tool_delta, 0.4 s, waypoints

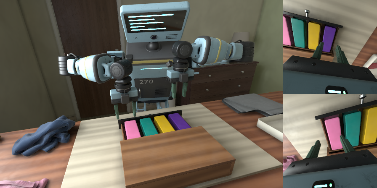R -84 336 555, 0 100 0, 98 0 22, 65. L 167 279 625, 0 100 0, 98 0 21, 41. Base. Camera 1277, -2 39 92, 100 5 0

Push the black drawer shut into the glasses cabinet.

R539463427500500500500 L547430543500500500500 B500500500
